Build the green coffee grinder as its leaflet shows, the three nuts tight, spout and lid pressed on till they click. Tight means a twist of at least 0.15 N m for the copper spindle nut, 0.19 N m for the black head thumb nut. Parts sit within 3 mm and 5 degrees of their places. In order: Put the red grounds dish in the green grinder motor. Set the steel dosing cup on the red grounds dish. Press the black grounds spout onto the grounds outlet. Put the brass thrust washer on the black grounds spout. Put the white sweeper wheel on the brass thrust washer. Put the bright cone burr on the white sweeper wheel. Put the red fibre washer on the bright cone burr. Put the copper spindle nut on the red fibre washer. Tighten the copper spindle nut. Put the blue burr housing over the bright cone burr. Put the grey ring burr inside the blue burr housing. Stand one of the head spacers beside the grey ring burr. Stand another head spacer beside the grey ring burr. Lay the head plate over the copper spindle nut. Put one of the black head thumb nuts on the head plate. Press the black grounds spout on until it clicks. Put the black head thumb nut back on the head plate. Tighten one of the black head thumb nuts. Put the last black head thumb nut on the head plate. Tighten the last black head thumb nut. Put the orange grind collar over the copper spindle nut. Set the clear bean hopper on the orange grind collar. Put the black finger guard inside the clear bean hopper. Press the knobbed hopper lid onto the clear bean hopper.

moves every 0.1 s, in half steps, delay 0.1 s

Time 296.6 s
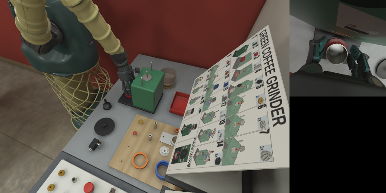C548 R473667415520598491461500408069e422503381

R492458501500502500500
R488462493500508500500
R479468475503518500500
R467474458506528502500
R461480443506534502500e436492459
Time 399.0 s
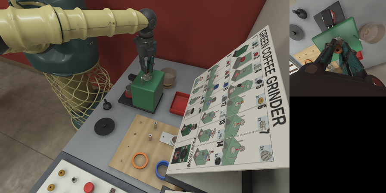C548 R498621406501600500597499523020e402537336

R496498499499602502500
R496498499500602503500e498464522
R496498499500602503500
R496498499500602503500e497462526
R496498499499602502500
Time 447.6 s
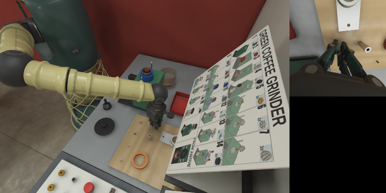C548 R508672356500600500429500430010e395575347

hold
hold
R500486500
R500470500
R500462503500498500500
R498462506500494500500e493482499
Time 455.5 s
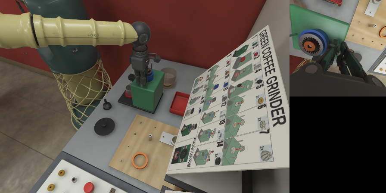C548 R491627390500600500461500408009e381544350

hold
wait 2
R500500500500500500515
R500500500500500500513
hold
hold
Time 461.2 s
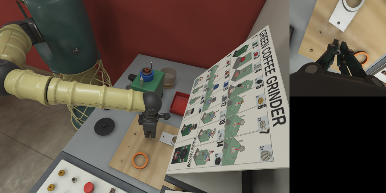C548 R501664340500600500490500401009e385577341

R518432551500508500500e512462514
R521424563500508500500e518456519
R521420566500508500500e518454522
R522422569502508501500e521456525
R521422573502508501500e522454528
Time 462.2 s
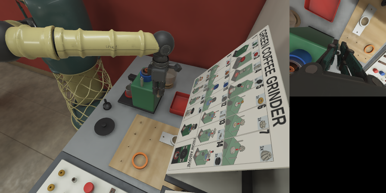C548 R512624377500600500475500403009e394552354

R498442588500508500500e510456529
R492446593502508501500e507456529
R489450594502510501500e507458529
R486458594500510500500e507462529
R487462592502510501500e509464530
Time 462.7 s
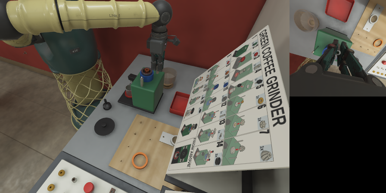C548 R510610403500600499466499406009e397540363

R489470578502508501500e509470527
R490482564502508501500e507478521
R494500539
R497514516
R499512504
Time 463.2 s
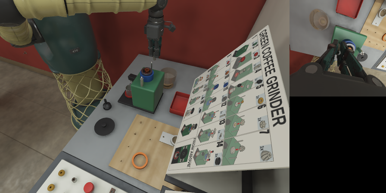C548 R508607417499600500461499408009e399535367

R500504500501500498500
hold
hold
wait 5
R499500502
R496502505
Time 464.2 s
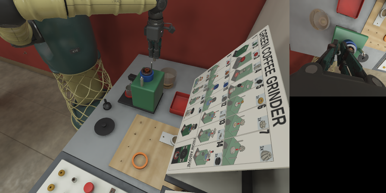C548 R508608417500600500461500408009e399535367

R494502508
R492502509
R492502509
R492502509
R492502507
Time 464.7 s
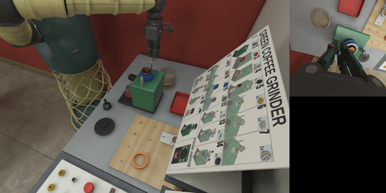C548 R506609419500600500461500408009e398534367

R492502507e497502497
R494504508e500504497
R495508506e501504498
R499510504e501504498
R499510502e503504500
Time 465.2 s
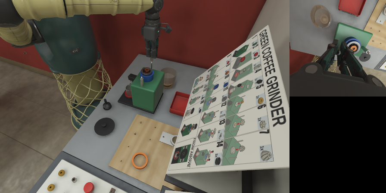C548 R504610421500600500461500408009e398535367

R500510500e503504500
R500510500e501504498
R500510500e501504498
R500510500e503506497
R500512500
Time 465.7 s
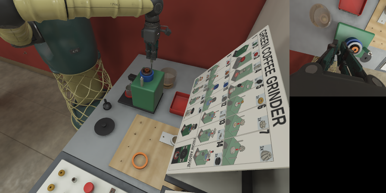C548 R504613421500600500461500408009e399536366

R500512500
R500510500
R499510502
R499510502
R500510500
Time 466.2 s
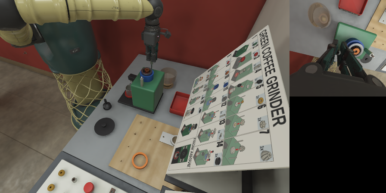C548 R504616421500600500461500408009e399537366

R500510500
R500510500
R500510500
R500510500
R500510500e503508497
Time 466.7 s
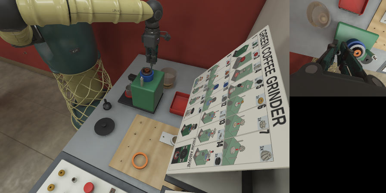C548 R504619421500600500461500408009e400538366

R500510500e503510497
R500510500e503508497
R499510502
R499512502
R500512500
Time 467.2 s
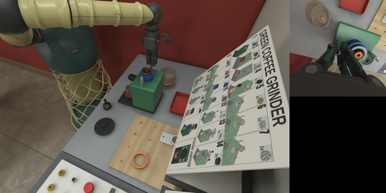C548 R504622421500600500461500408009e400540365

R500510500
R500510500
R500510500
R500510500
R500510500
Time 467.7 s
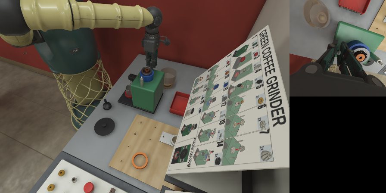C548 R504625421500600500461500408009e401541365

R500508500
R500506500
R500504500
R499504502
R499506502e503508497
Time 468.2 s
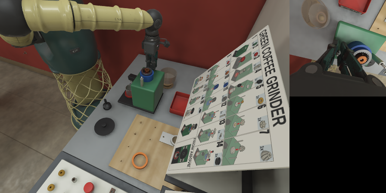C548 R504627420500600500461500408009e401541365

hold
R500500500
hold
hold
hold
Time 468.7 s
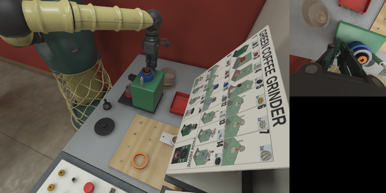C548 R504627421500600500461500408009e401542365

hold
hold
R500500500500500500514
R500500500500500500513
hold
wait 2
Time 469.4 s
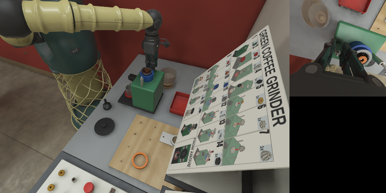C548 R504627421500600500461500408022e401542365

hold
R502480501
R502458501
R500440503498500499500
R500436500498500496500
R513452474495500491500e478478498
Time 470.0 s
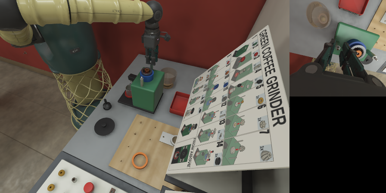C548 R505615421502600499461500408022e398535367

R524476445493500484500e477494484
R529496419494500482500e474506474
R529508406494500485540e474516469
R528522402494500485540e477522468
R528534404494500485540e481526469
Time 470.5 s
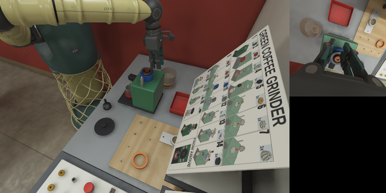C548 R512615399516599494461500408048e392538360

R528544407494500488524e487532472
R526554413495500491500e496540473
R525564420496500492500e498548473
R524568422496500492500e500546477
R523570423496500492500e502548478
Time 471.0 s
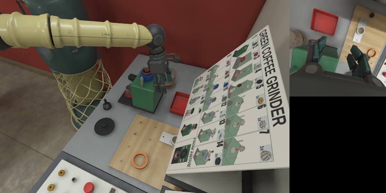C548 R519629376524597490461500408072e391549353

R523570423495502491500e502550478
R523572423495500491500e502550481
R523572423495500491500e499550482
R521570422494500488500e498552480
R521568422494500488500e498550483
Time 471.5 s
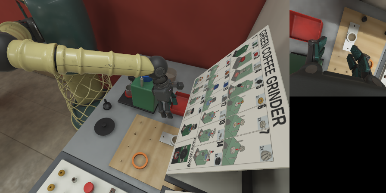C548 R525648355532594486461500408072e391563348

R519566425494500488500e500552484
R518564430494500488500e498550486
R516558441494500488500e502548488
R517548457495500491500
R514536476
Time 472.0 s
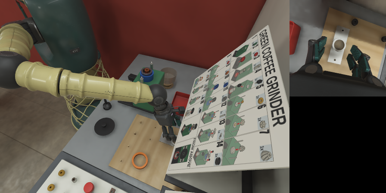C548 R530664337540590483461500408072e392576345

R512524492498502496500
R506512499
hold
hold
R500500500
R501502498
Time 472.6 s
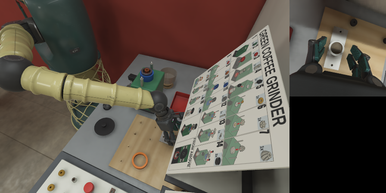C548 R531668336542589482460500408072e393578345

R507512498500498500500
R514524496
R515530494
R514528496
R510522498e509528502
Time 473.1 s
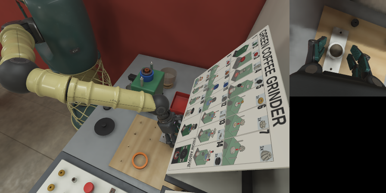C548 R534673335542589482461500408072e396583347

R508516499500500500500e509524502
R505510497e503510503
Re502502501
hold
R499500502500500500474
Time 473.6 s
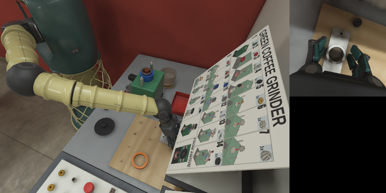C548 R536676334542589482461500408072e397586347

hold
R500500500
hold
hold
hold
R500484500
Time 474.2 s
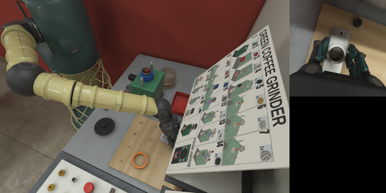C548 R535676334542589482461500408057e397586347

R500470500
R497462503500496500500
R494464511500492500500
R491456521500484500500
R485446532500474500500e470478483
